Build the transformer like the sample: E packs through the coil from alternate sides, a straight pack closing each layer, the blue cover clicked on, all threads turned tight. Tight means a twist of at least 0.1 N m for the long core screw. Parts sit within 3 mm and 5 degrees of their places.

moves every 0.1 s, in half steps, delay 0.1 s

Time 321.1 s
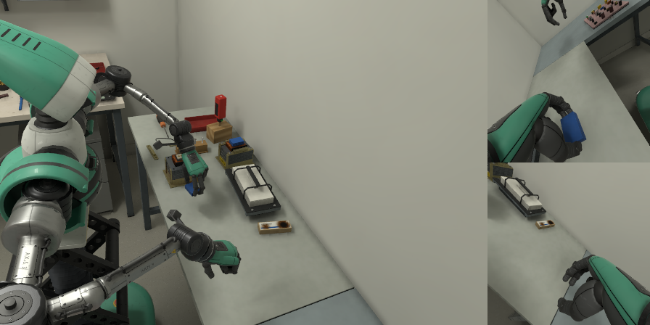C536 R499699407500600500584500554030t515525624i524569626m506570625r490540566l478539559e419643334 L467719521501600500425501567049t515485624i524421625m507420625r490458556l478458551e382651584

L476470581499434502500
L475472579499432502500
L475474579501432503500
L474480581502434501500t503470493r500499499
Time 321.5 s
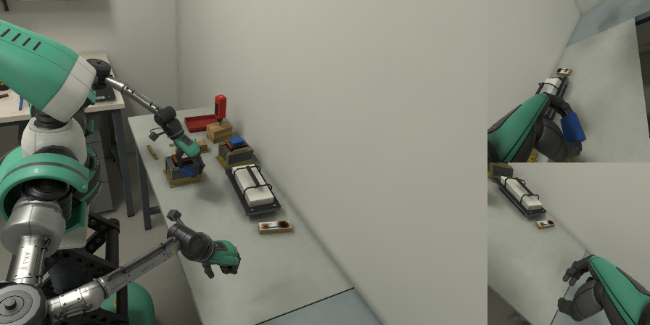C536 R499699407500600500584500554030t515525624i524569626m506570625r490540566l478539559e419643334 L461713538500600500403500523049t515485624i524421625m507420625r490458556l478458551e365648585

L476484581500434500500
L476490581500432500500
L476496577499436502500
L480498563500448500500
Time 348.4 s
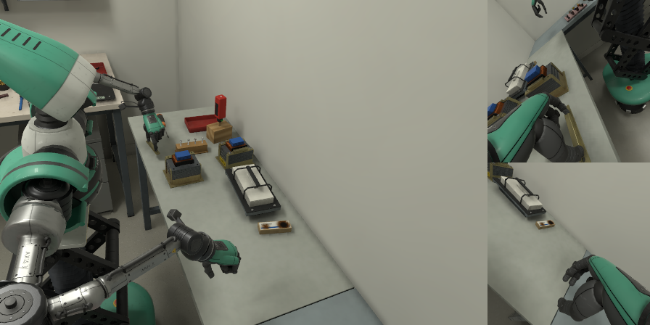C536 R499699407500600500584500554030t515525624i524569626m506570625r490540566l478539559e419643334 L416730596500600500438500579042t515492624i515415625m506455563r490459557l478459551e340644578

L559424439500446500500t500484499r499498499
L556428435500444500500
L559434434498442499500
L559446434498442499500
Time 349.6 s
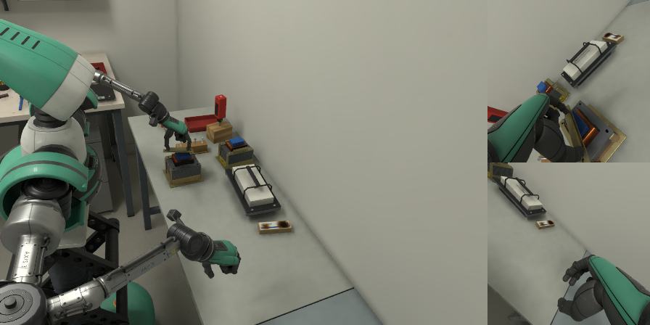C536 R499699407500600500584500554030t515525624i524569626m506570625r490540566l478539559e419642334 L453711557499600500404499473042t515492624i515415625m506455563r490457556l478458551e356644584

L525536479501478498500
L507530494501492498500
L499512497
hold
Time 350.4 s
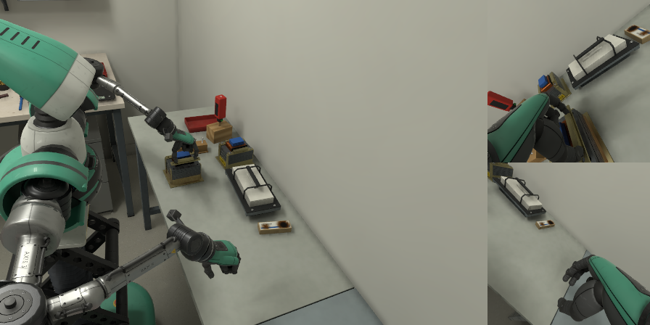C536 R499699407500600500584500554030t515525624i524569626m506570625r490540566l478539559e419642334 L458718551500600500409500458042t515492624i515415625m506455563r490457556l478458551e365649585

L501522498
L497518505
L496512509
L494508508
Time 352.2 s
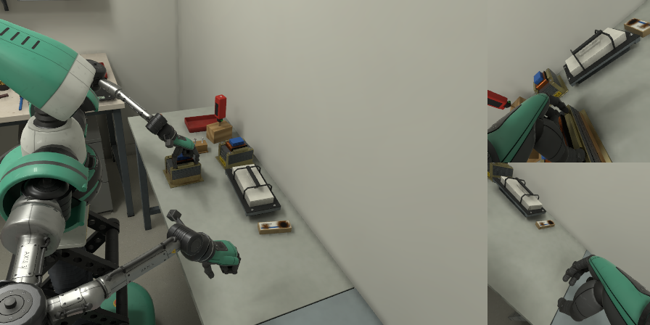C536 R499699407500600500584500554030t515525624i524569626m506570625r490540566l478539559e419642334 L458723552500600500409500458052t515498624i515408625m506455563r490457556l478458551e365650585

hold
Lt500499500i500501500m500501511r500503510l501503509
Lt501494501i501506501m500501510r500503509l501503508
Lt501489501i501510501m500500504r500501504l501501503
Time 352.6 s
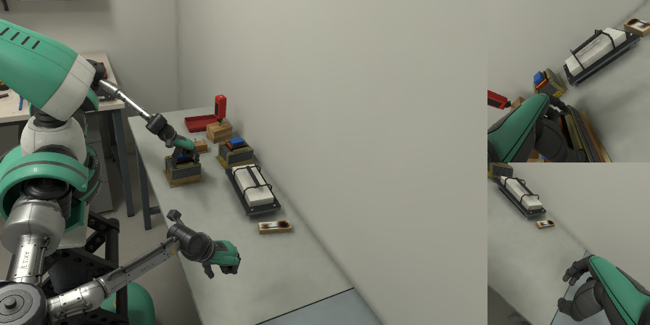C536 R499699407500600500584500554030t515525624i524569626m506570625r490540566l478539559e419642334 L458723552500600500409500458052t514499624i515408625m506457569r490459561l479461556e365650585

L500494500t501489501i501510501m500500497r500500497l501499497
L500480500i500507500r500500497l501499497
L502474501t500495500m500500497r500500497l501499498
Lt500498500i500502500m500500497r500499497l500500498
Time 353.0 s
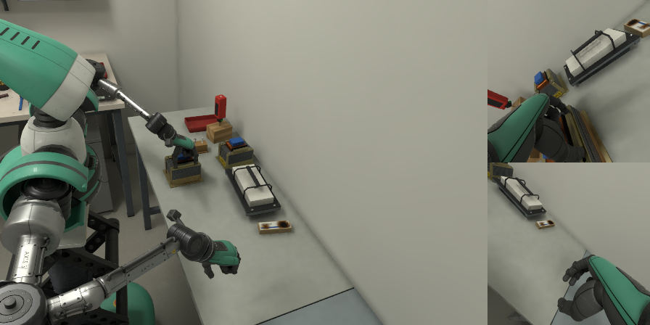C536 R499699407500600500584500554030t515525624i524569626m506570625r490540566l478539559e419642334 L458721553500600500409500458043t515493625i515414626m506456569r490460561l479460555e364649585

L499494497499500502500t500499500i500500499r500499498l500499498
Lt500500499i500499500m501500500r500499500l500499500
Lt500501500i500499500m500500502r500500502l500500502
Lt500504500i500495500m500501507r500501507l501502506
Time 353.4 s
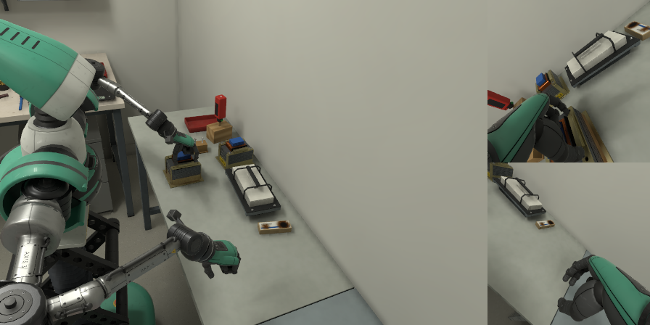C536 R499699407500600500584500554030t515525624i524569626m506570625r490540566l478539559e419642334 L458720552499600500409499458043t515493625i515413626m507456567r490459559l478459554e364649585

L500484500t500504500m500500506
L500458500m500500505l500501504
L500454500l500500501
L498474499
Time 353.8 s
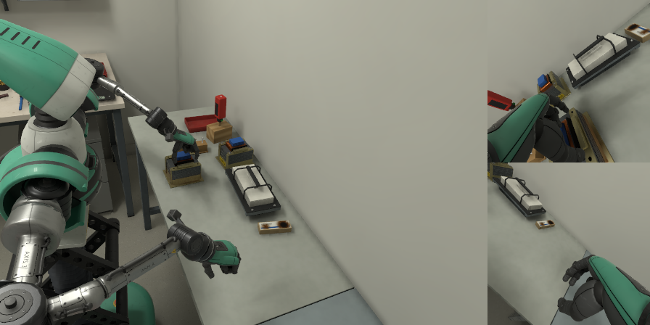C536 R499699407500600500584500554030t515525624i524569626m506570625r490540566l478539559e419642334 L458713552499600500409500458049t515497625i515409626m506457574r490460566l479461560e363648585

hold
hold
hold
hold
hold
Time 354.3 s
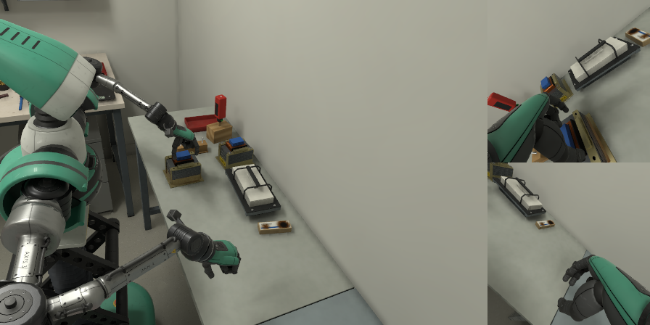C536 R499699407500600500584500554030t515525624i524569626m506570625r490540566l478539559e419642334 L458712552499600500409499458049t515497625i515409626m506457574r490460566l479461560e363647585

Lt500502500i501498500m500500504
Lt500506500i503493500m499496522
Lt500511499i506489500m498473543
Lt500511499i506489499m499448544
Lt500508499i505493499m500449526
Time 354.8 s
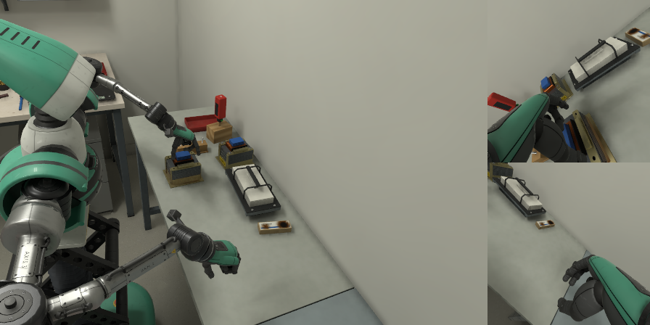C536 R499699407500600500584500554030t515525624i524569626m506570625r490540566l478539559e419642334 L458712552499600500409499458087t515510624i522396625m504420624r490460566l479461560e363647585

Lt500504499m502465507
Lm502483500
Lm501492499
hold
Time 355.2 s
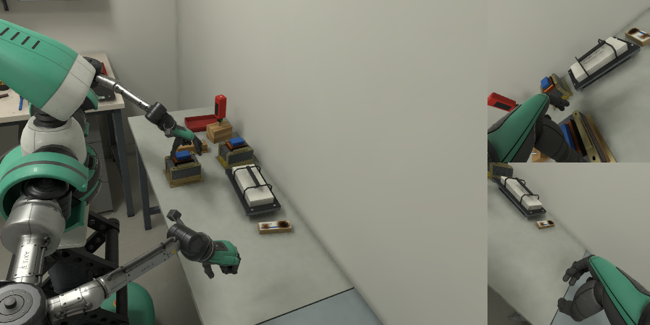C536 R499699407500600500584500554030t515525624i524569626m506570625r490540566l478539559e419642334 L458712552499600500409499458096t515512623i523396625m506394625r490460566l479461560e363647585

hold
L498496519500508500500t500491501i500506500m500506500
L495492540500520500500t500485501i500511500m500511500
L491494568500534500500t500486501i500512500m500512500
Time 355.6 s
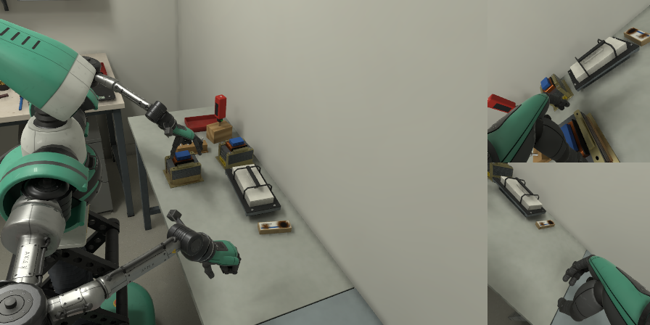C536 R499699407500600500584500554030t515525624i524569626m506570625r490540566l478539559e419642334 L458712556499600500407499464087t515503624i523403625m506400625r490460566l479461560e359646584

L488498589500546500500t500488500i500511500m500512500e440478488
L485498599498550499500t500488500i500513500m500512500e451484486
L486498597498550499500t500487500i500512500m500512500e471492491
L489498596501550498500t500488500i500512500m500512500e488498497
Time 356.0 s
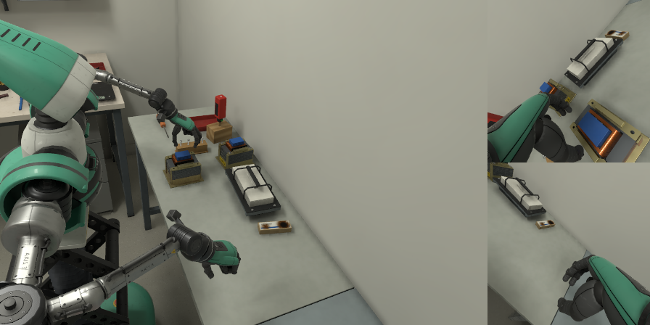C536 R499699407500600500584500554030t515525624i524569626m506570625r490540566l478539559e419643334 L455712576499600500400499498055t515487625i523419625m506416625r490460566l479461560e349642582

L489498596501550498500t500490500i500512500m500512500
L487498595500552500500t500491500i500512500m500512500
L487498595500554500500t500492500i500505500m500511500
L489498581501546498500t500497500i500504500m500505500
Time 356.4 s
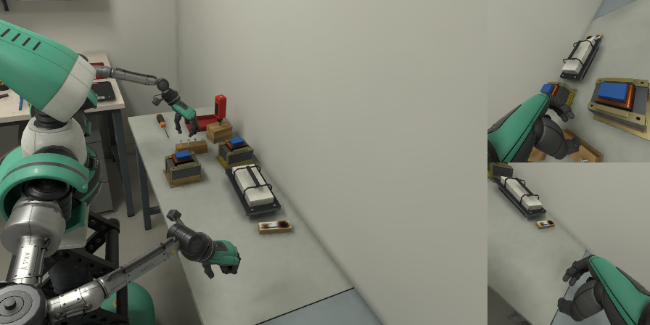C536 R499699407500600500584500554030t515525624i524569626m506570625r490540566l478539559e419643334 L452712597499600500406499535029t515476625i523432625m506431625r490460566l479461560e354644583

L494498561501534498500t500497500m500503500
L496500533500518500500t500498499i500503499r500500499l500500499
L498500510500508500500t500499500i500501500r500500501l500499500
Lt500497500i500501500m500501500r500500501
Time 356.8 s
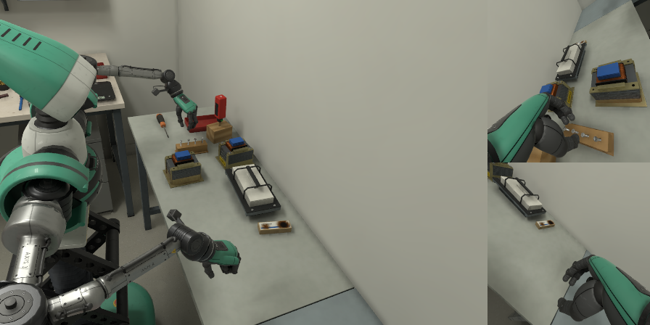C536 R499699407500600500584500554030t515525624i524569626m506570625r490540566l478539559e419643334 L451711605500600500413500549023t515473624i523435625m506434625r490460565l478461559e359646584

Lr500500499l500500499
L500500500t500499500m500502500r499500500l501500500
L496508500t500498500r500500499
L490520498t500498499i500501500r500500499l500500499
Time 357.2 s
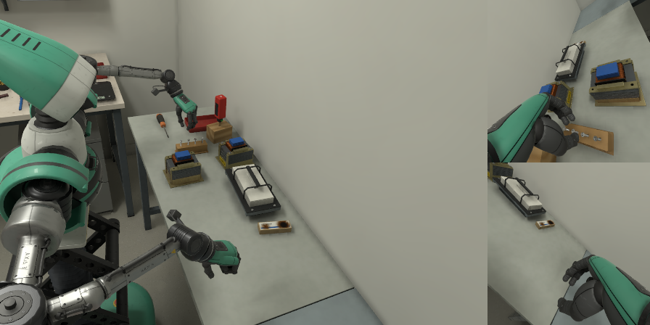C536 R499699407500600500584500554030t515525624i524569626m506570625r490540566l478539559e419643334 L451713605500600500413500550020t515470624i523435625m506436625r490460565l479461559e359646584

L483534494t499500500i500499500r500500501l500500501
L479544493t500498500i500501500m500501500r500500499l500500499
L477550492t500498500
L479550493t500500501i501500500r500500501l500500501
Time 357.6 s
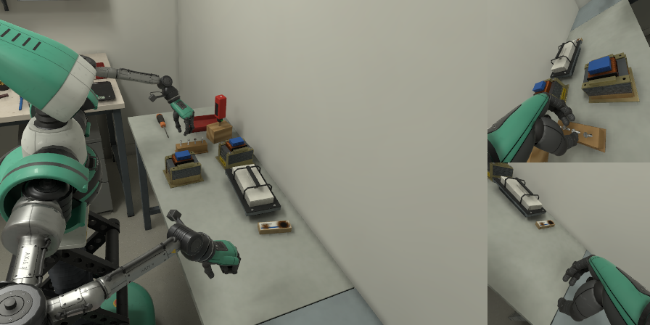C536 R499699407500600500584500554030t515525624i524569626m506570625r490540566l478539559e419643334 L447721604500600500413500550017t515468624i523436625m506437625r490460565l478461558e357646584

L485540495t500501500i500501500
L492530498i500501500r500500501
L498522499
L501518498
